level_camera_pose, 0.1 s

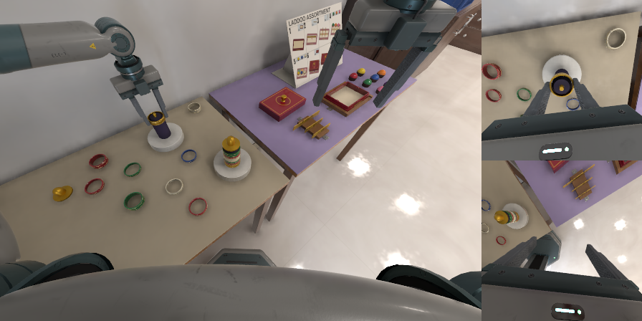R 243 251 335, 0 100 0, 100 0 -3, 128. L -312 450 496, 0 100 0, 78 1 62, 58. Base. Camera 570, 0 83 56, 100 0 0
R561563334500600500600500497128 L422613374500600500578501562058 B500500500

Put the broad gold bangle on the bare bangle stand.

L422623374500600500578500562046
